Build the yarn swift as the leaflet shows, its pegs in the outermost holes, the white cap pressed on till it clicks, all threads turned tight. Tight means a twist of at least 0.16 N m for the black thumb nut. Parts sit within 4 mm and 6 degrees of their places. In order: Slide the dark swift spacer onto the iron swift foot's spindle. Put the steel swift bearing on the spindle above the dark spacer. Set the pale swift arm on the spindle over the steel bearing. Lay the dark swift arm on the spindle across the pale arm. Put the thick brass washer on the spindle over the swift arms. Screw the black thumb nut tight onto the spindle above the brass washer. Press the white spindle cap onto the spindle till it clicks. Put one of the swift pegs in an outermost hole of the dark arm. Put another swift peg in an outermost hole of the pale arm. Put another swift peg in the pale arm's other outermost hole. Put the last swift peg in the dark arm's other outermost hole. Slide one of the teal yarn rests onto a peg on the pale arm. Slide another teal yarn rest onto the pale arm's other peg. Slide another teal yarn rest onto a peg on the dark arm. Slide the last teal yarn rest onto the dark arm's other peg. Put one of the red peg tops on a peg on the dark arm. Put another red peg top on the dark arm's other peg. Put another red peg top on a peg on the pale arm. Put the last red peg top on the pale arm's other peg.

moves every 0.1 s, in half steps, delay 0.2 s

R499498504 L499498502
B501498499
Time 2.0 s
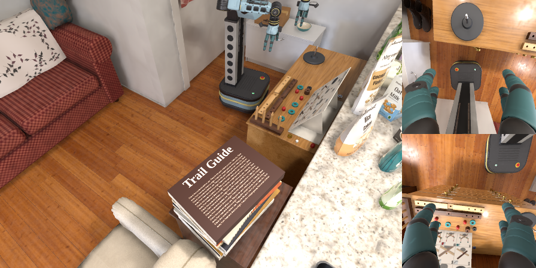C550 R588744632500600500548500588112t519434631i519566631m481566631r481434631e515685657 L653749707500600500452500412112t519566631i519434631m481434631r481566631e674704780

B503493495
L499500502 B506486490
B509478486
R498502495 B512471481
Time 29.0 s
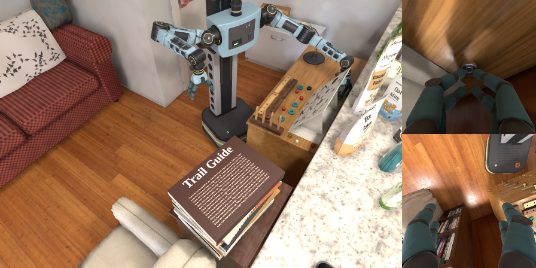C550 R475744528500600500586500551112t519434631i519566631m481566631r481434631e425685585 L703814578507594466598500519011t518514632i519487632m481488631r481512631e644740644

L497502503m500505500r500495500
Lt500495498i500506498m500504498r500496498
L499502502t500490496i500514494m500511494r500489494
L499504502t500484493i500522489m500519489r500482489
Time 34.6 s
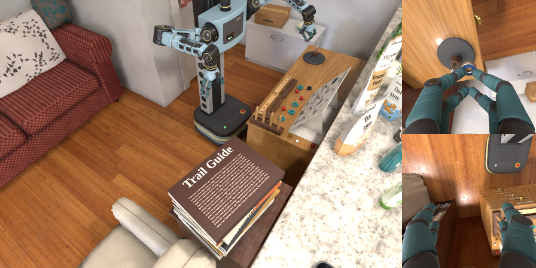C550 R492744533500600500570500572112t519434631i519566631m481566631r481434631e429685575 L670775693527594521439500579011t518513631i519486632m481494630r481506630e612710743

hold
L506490500500494500500
L518486496500490500500
L538484494500482500500
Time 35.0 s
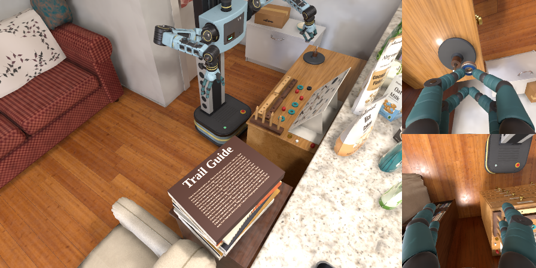C550 R492744533500600500570500572112t519434631i519566631m481566631r481434631e429685576 L670774692527594521438500579011t518513631i519486632m481494630r481506630e613711743

L552488497500476500500
L561498507501468498500
L566508517501466498500t500491496i500515493m500510495r500490495
L563520525501466498500t500489495i500517492m500512494r500488494
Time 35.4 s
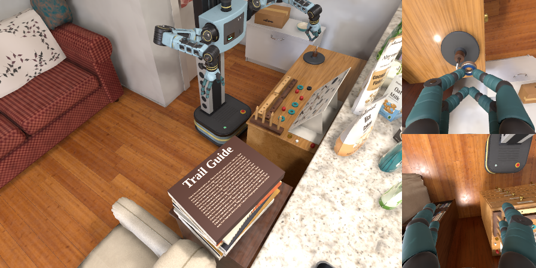C550 R492744533500600500570500572112t519434631i519566631m481566631r481434631e429685575 L679773692523594524428500569011t518513631i519486632m481494630r481506630e617717737

L556528528501466498500t500488495i500520491m500514493r500486493
L544530526501472498500t500486494i500522489m500516491r500484491
L530528523501478498500t501485494i500524488m500518490r500482490
L515518516501488496500t501484493i500525487m500519489r500481489
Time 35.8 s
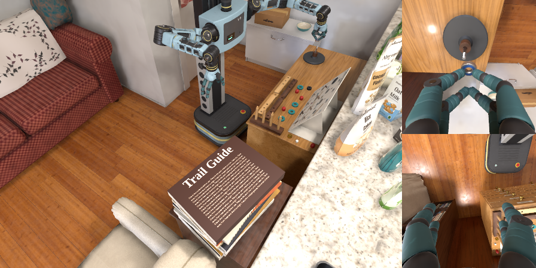C550 R492744533500600500570500572112t519434631i519566631m481566631r481434631e429685576 L690777696517594529415499553011t518513631i519486632m481495630r481506630e622723729

hold
L499500502501498498500t500487494i500522489m500516491r500485491
Lt500491497i500515494m500509496r500491496
Lt500492497i500513495m500507497r500493497
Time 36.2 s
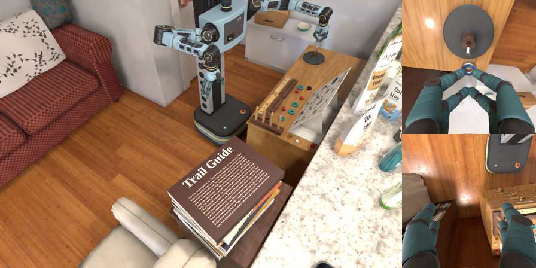C550 R492744533500600500570500572112t519434631i519566631m481566631r481434631e429685576 L692780698517594530412500548011t519513631i519486632m481495630r481505630e622725728

hold
Lm500508496
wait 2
L493506489
L489514477
L487518476
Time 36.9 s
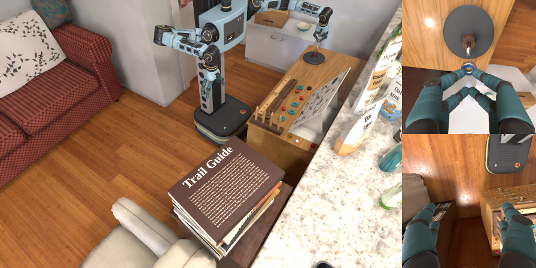C550 R492744533500600500570500572112t519434631i519566631m481566631r481434631e429685576 L692780698516594530412500548011t518513631i519486632m481494630r481506630e622725728

L491516484
L494514494
L498512499
L497512501
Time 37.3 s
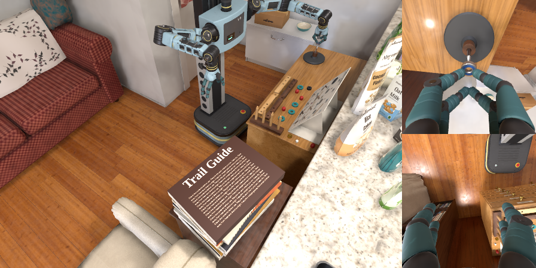C550 R492744533500600500570500572112t519434631i519566631m481566631r481434631e429685576 L690783694517594530412500548011t518513631i519486632m481494630r481506630e623727726

L497510501
L498510499
L500512500
L500512500
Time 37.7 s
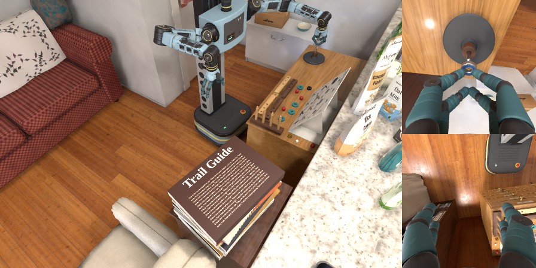C550 R492744533500600500570500572112t519434631i519566631m481566631r481434631e429685576 L690785694516594530412500548011t518513631i519486632m481494630r481506630e622727726

L497512501
L497512501
L497512501
L497510501
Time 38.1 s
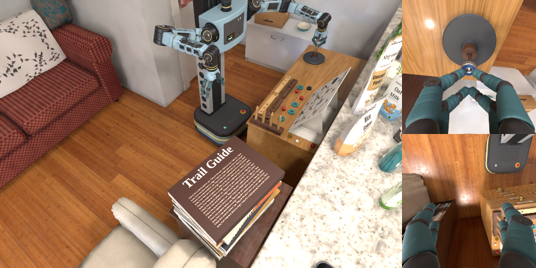C550 R492744533500600500570500572112t519434631i519566631m481566631r481434631e429685576 L690788694516594530412500548011t518513631i519486632m481494630r481506630e622728726

L497510501
L500510500
L500512500
L497516501
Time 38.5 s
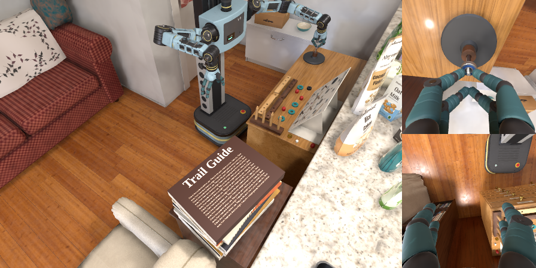C550 R492744533500600500570500572112t519434631i519566631m481566631r481434631e429685576 L690790694516594530412500548011t518513631i519486632m481494630r481506630e622729725

L497520501
L497530501
L498534499t500491496i500516493m500510495r500490495
L498530499t500490496i500518492m500512494r500488494
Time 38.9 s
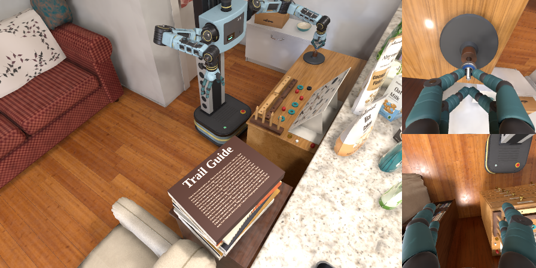C550 R492744533500600500570500572112t519434631i519566631m481566631r481434631e429685576 L690793694516594530412500548011t518513631i519486632m481494630r481506630e622730725

L498520499t500488495i500520491m500514493r500486493
L498510499t500487494i500522489m500516491r500484491
Lt500485493i500524488m500518490r500482490
Lt501490496i500518492m500512494r500489494
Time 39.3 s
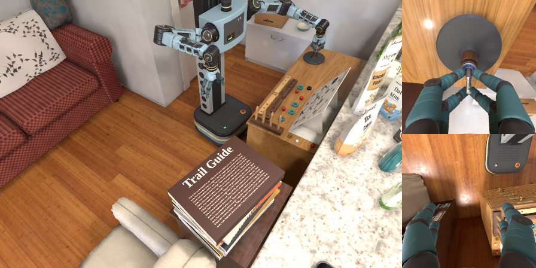C550 R492744533500600500570500572112t519434631i519566631m481566631r481434631e429685576 L690798694516594530412500548011t518513631i519486632m481495630r481506630e622732724

Lt501493498i500513495m500507497r500493497
Lt501491496i500515493m500510495r500491495
Li500516493r500490495
Lt500496498i500509496m500503498r500497498
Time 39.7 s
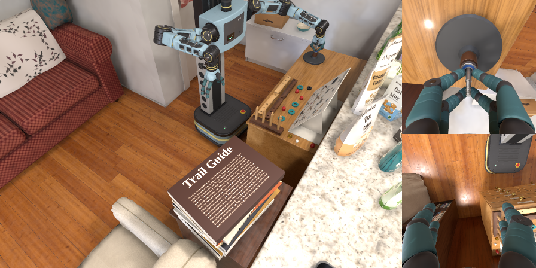C550 R492744533500600500570500572112t519434631i519566631m481566631r481434631e429685576 L690799694517594530412500548011t518513631i519486632m481494630r481506630e622732724

Lt500507500i500496499m500488501r500511501
Lt500514500i500486499m500479501r500521501
L497498501t500515500i500484500m500479501r500521501
Lt500509500i500488500
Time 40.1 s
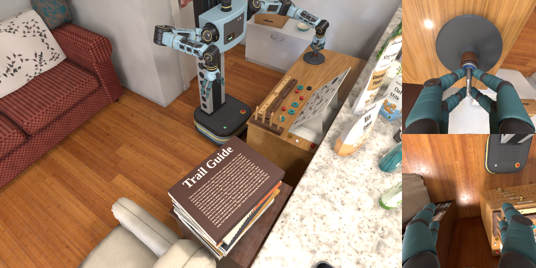C550 R492744533500600500570500572112t519434631i519566631m481566631r481434631e429685576 L690799694516594530412500548015t519516631i519486631m481489630r481511630e622732724

Li500495500
Lr500502500
hold
hold
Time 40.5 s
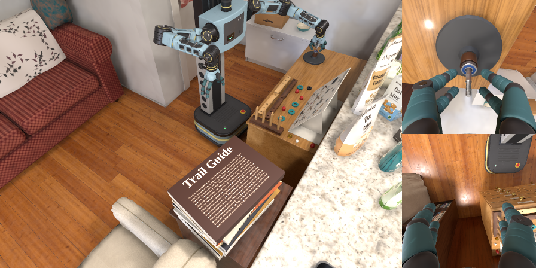C550 R492744533500600500570500572112t519434631i519566631m481566631r481434631e429685576 L690799694516594530412500548040t519528631i519472631m481472631r481528631e622732724

L497476501t500498500i500504500m500504500r500497500
L497448501t500494499i500509498m500510498r500491498
L497418497497502501500t500498500i500503500m500504500r500497500
L493404491496502501500t500501500i500498500m500498500r500502500
L485398478492502504500r500504501
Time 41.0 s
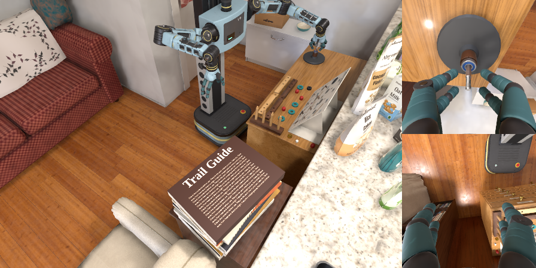C550 R492744533500600500570500572112t519434631i519566631m481566631r481434631e429685576 L690793694517594530412500548032t519525630i519477630m481477630r481524630e622729726

L474402465492502506500
L462418451492504506500
L452436438492504506500
L438458425489504507500e505496491
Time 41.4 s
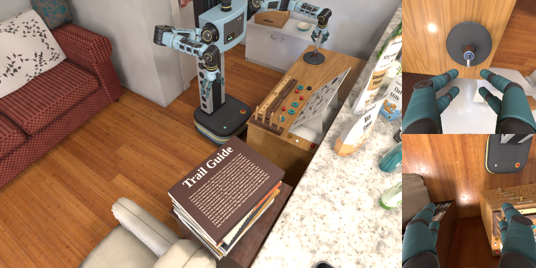C550 R492744533500600500570500572112t519434631i519566631m481566631r481434631e429685576 L687776689515595525413501550037t519527631i519474631m481474631r481527631e622725727

L426476414488504509500e507500487
L417498411488504509500
L413512410488506509500
L413526412488504509500
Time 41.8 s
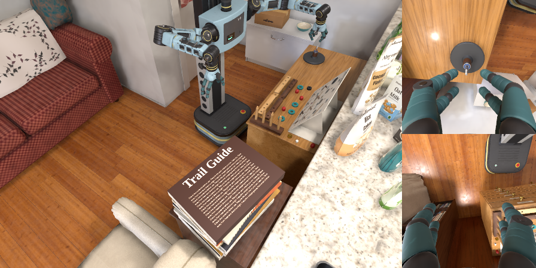C550 R492744533500600500570500572112t519434631i519566631m481566631r481434631e429685576 L675769675513597519415501552037t519527631i519473631m481473631r481527631e623724726

L412534413488504509500
L411540417486504510500
L410544419486506510500
L412548420486506510500
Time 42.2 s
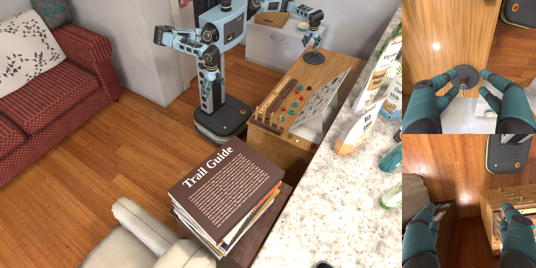C550 R492744533500600500570500572112t519434631i519566631m481566631r481434631e429685576 L660773660509599513416501554037t519527631i519473631m481473631r481527631e624729722

L412550420488506509500
L414550420488504509500
L414550420488504509500
L414550420489504507500
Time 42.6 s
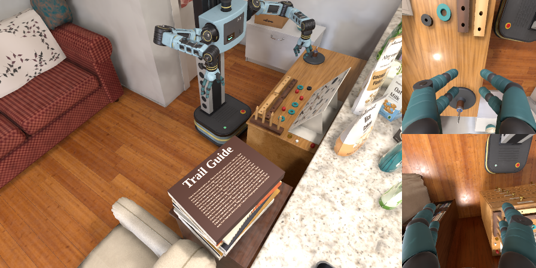C550 R492744533500600500570500572112t519434631i519566631m481566631r481434631e429685576 L644782645504600505418501557037t519527631i519473631m481473631r481527631e624736715

L414548419
L415546417e494542428
L418542414
L421540411
